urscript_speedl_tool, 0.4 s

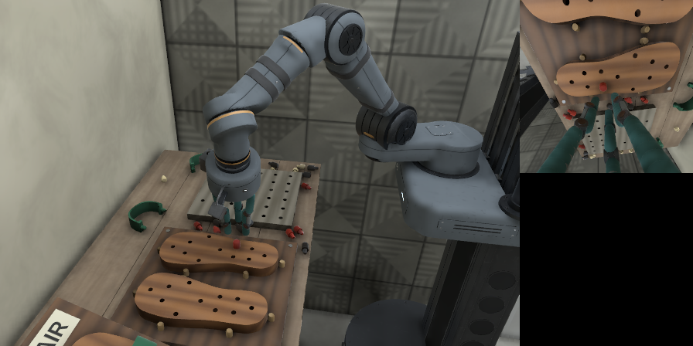R -50 580 706, 0 96 26, -90 11 -42, 29. Camera 648, 0 54 84, 100 0 0

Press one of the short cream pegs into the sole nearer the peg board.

speedl(in_tool([-0.208, -0.118, 0.052, -0.09, 0.16, -0.15]), a=5)
rq_move(198)
